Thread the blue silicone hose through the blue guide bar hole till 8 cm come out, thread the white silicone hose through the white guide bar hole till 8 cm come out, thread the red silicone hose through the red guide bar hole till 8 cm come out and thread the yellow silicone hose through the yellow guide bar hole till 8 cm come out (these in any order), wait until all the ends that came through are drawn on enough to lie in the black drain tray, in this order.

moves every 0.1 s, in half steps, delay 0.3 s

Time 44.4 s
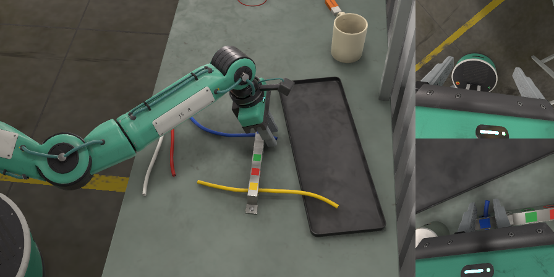C549 R521772484538592495486501401030e419737442 L402732592500600500560500420110e319700631

hold
hold
hold
R502494498500500498500
R511492498499500496500
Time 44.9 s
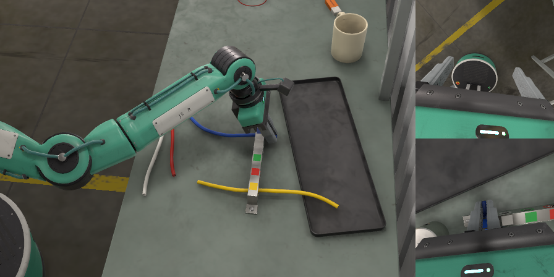C549 R521772484538592494486500401006e419737442 L402732592500600500560500420110e319700631

R527488496498500488500
R548486493497500479500
R566488490496500473500
R577494490495500469500
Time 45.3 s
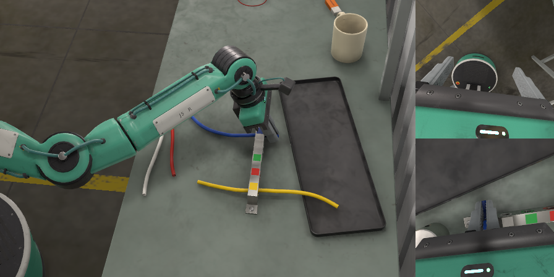C549 R523772484540591494486500401006e419737444 L402732592500600500560500420110e319700631

R574500491495500469500
R566506492496500473500
R549508496497500477500
R533506497497498483500
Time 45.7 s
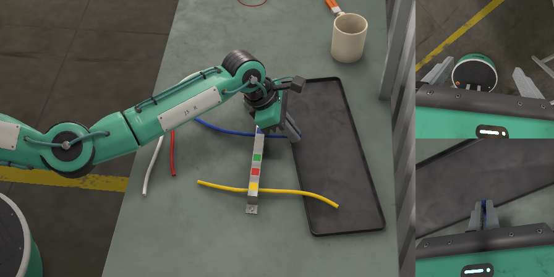C549 R538771482557582492486500401006e421735452 L402732592500600500560500420110e319700631

R516502499
R502498498499500496500
hold
hold
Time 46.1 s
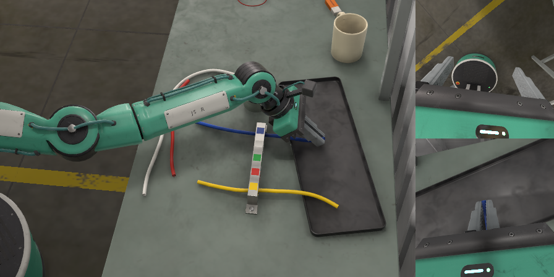C549 R549773481567573491486500401006e421733459 L402732592500600500560500420110e319700631

hold
R496496501500500500515
R496496501500500500513
hold
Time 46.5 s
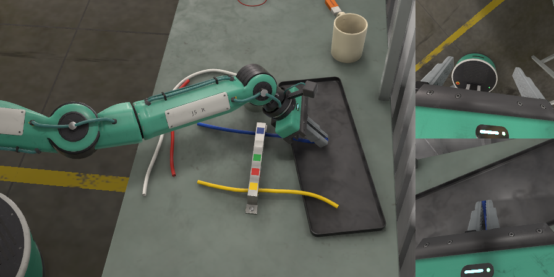C549 R549773481568573490486500401006e421734459 L402732592500600500560500420110e319700631

hold
R490490498
R484480499
R468470497501506504500
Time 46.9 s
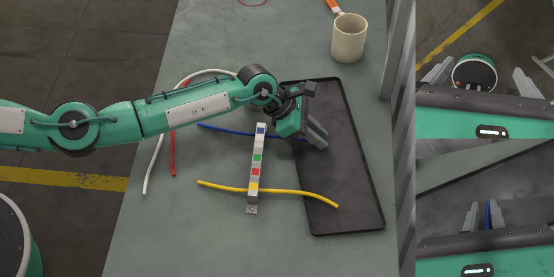C549 R549773481568573490486500401019e421733459 L402732592500600500560500420110e319700631

R444466493502518511500
R418470491505532517500e495500457
R398482490508544524500
R384492490512554528500
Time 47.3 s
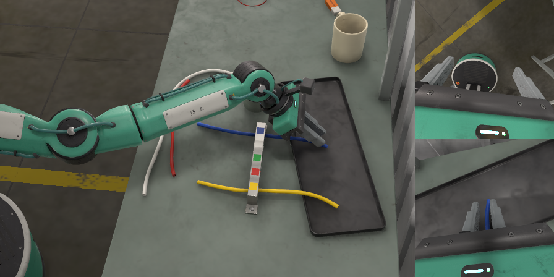C549 R545769480566574489483500401019e421735451 L402732592500600500560500420110e319700631

R380494491515556531500
R380492491518556529500
R380494493522556528500
R379494495524558526500
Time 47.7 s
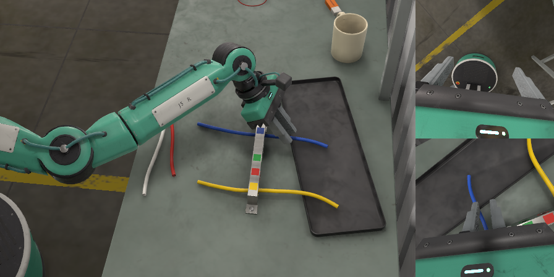C549 R524766478547585475452501412019e419736442 L402732592500600500560500420110e319700631

R381492497527556522500e486520463
R385490498527556520500e480504444
R383490498530556517500e475490425
R387494498528556515500e469476414
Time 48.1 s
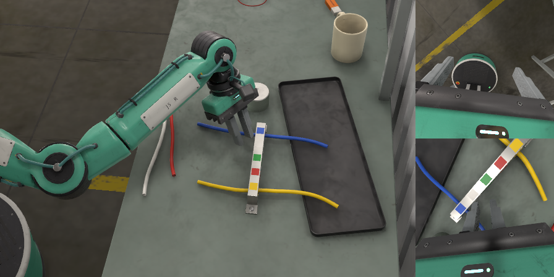C549 R499765477520595476421501439019e416740434 L402732592500600500560500420110e319700631

R395502500527556510500e465470414
R417508501521550507500e466484432
R439512501515538504500e473494453
R465508501510524504500
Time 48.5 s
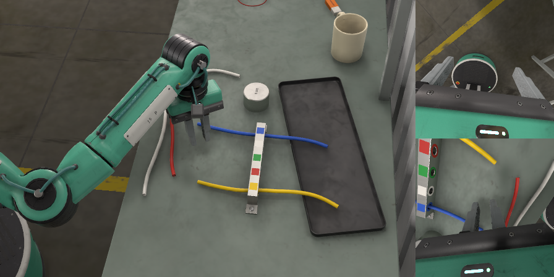C549 R473764476503600493402501480019e409736415 L402732592500600500560500420110e319700631

R484502499
R494498501
hold
hold
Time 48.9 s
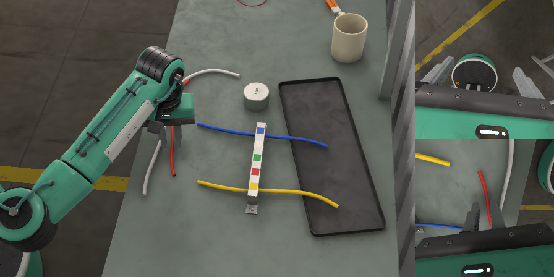C549 R465767476500600500400500499019e405734408 L402732592500600500560500420110e319700631

hold
hold
R500498500
hold
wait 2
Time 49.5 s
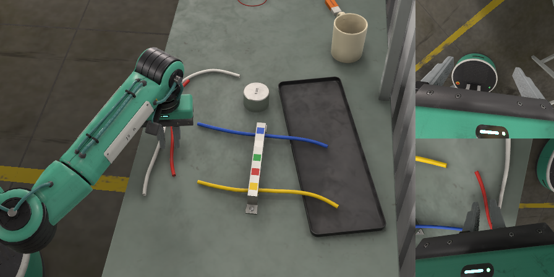C549 R465767476500600500400500499019e405735408 L402732592500600500560500420110e319700631

R496508501
R495522503
R495536503
R495542505
R495532503
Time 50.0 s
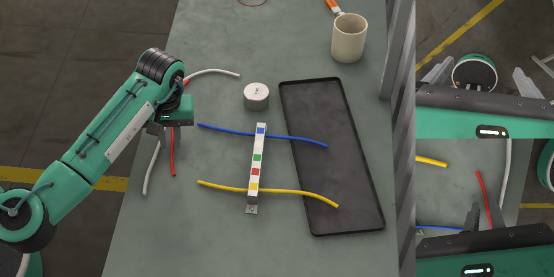C549 R465768476500600500400500499019e405735408 L402732592500600500560500420110e319700631

R498518502
R498504500
R498500500500500500480
hold
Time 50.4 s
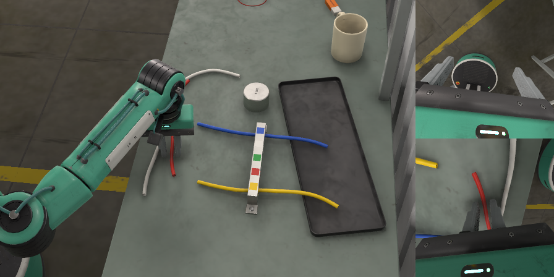C549 R465776476500600500400500499019e404737407 L402732592500600500560500420110e319700631

hold
hold
R498496500
R500488498500498498500
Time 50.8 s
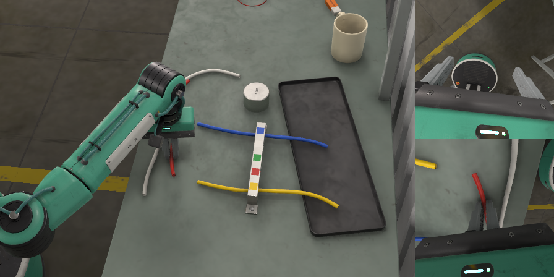C549 R465777476499600500400499499006e404737407 L402732592500600500560500420110e319700631

R505480497500494498500
R516472488500476500500
R527470482498458500500
R536472477498442500500
R541478474500432500500
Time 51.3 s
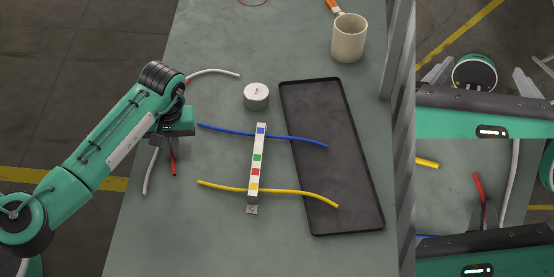C549 R467773475500600501400500491006e405736408 L402732592500600500560500420110e319700631

R543488472500426500500
R543494470500424498500
R545498473500426498500
R545500471498428498500
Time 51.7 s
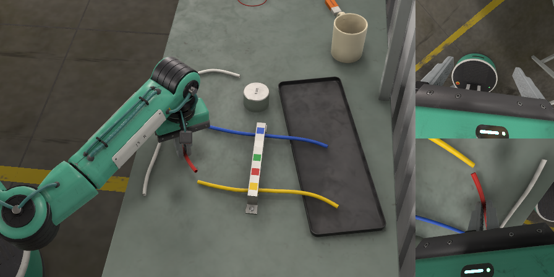C549 R476769470499600500416499446006e407735411 L402732592500600500560500420110e319700631

R543506472498432498500
R541510474500440498500
R529508480500460498500
R518504489500478498500
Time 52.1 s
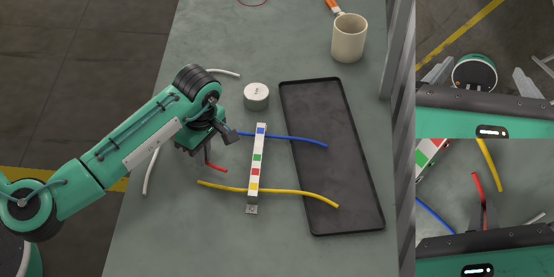C549 R486770464500600500455500411006e409734414 L402732592500600500560500420110e319700631

R507500495498490500500
hold
hold
hold
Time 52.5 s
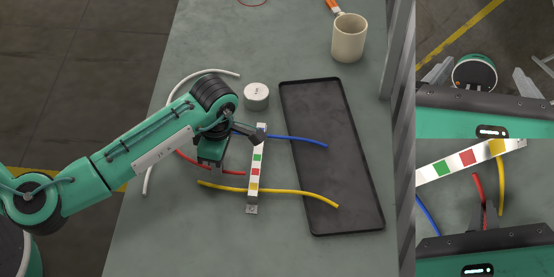C549 R491772461500600500474500404006e410734417 L402732592500600500560500420110e319700631

R498498498
R503498496
R509498495
R513498496
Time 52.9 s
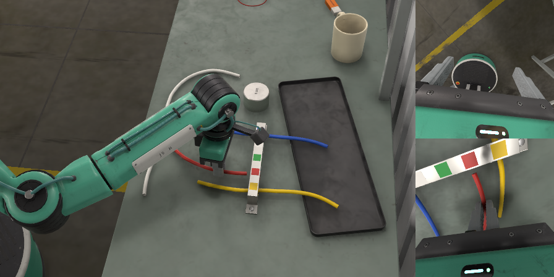C549 R491772461500600500474500403006e410734417 L402732592500600500560500420110e319700631

R521498495
R527496496
R533496497
R533496497500500498500
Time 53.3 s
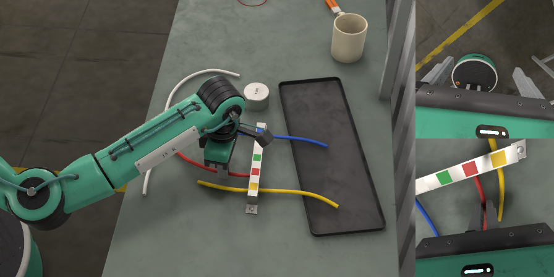C549 R495772460499600500474500403006e412734420 L402732592500600500560500420110e319700631

R527496496
R519496497
hold
R500496500
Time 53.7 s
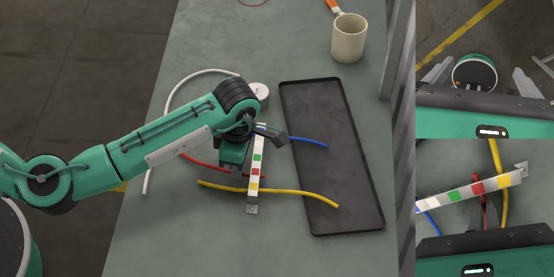C549 R502772459500600500474500403006e415732427 L402732592500600500560500420110e319700631

hold
hold
R496498501500500500524
hold
hold
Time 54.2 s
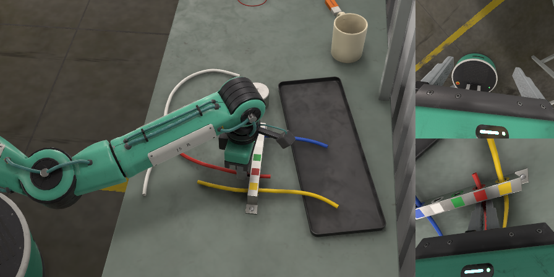C549 R504772459500600500474500403006e416732428 L402732592500600500560500420110e319700631

hold
R498488500
R496472499
R494462501499500496500
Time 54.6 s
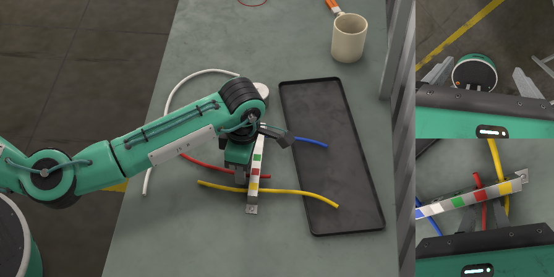C549 R503772459500600500474500403030e416732428 L402732592500600500560500420110e319700631

R494458501496498487500
R511466496496494477500
R536478488492488470500
R555492486493486468500
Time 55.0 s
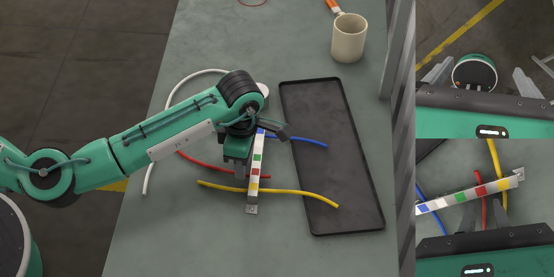C549 R503766459504600499475500403030e415730426 L402732592500600500560500420110e319700631

R565502486493486467500
R553516486493490468500e493506491
R526532492494496473500
R505538497499498484500
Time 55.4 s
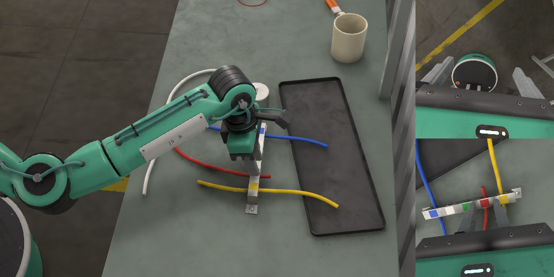C549 R516764456529596496485500401030e414730424 L402732592500600500560500420110e319700631

R496532501
R494520501500500498500
hold
hold
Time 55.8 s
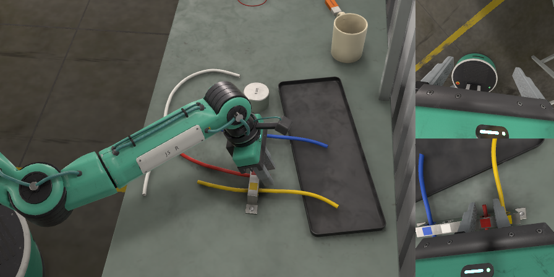C549 R517772456538592495486500401030e412733419 L402732592500600500560500420110e319700631

hold
R498496502500500500469
hold
hold
